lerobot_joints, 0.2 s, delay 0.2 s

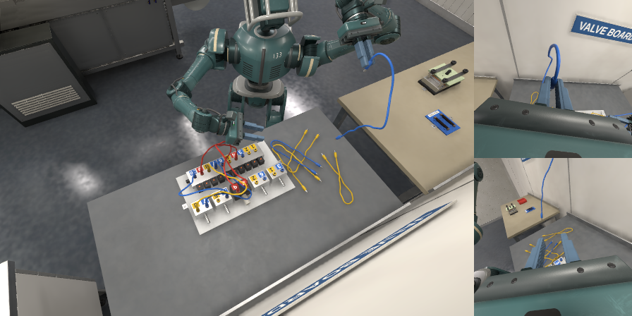R joints 85 24 -58 67 -49 71 -54, 550 8 1252, -9 95 -31, 100 9 0, 32. L joints 159 50 -100 102 -98 101 62, 418 300 1474, 83 34 -45, 38 -92 0, 11. Torso joints 428. Base. Camera 1060 -34 1955, -50 -4 -87, -10 100 1
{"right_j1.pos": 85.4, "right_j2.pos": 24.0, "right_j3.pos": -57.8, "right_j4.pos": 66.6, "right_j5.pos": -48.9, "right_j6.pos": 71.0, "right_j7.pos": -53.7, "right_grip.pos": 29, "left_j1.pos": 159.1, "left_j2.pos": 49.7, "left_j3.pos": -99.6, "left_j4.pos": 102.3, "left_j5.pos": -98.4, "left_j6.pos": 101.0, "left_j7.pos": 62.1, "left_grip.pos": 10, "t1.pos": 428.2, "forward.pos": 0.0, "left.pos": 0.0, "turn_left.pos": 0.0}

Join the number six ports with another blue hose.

{"right_j1.pos": 85.6, "right_j2.pos": 23.9, "right_j3.pos": -57.8, "right_j4.pos": 66.1, "right_j5.pos": -48.8, "right_j6.pos": 71.3, "right_j7.pos": -53.8, "right_grip.pos": 29, "left_j1.pos": 158.9, "left_j2.pos": 47.5, "left_j3.pos": -96.8, "left_j4.pos": 100.6, "left_j5.pos": -98.5, "left_j6.pos": 101.7, "left_j7.pos": 61.5, "left_grip.pos": 0, "t1.pos": 426.7, "forward.pos": 0.0, "left.pos": -0.1, "turn_left.pos": 0.0}
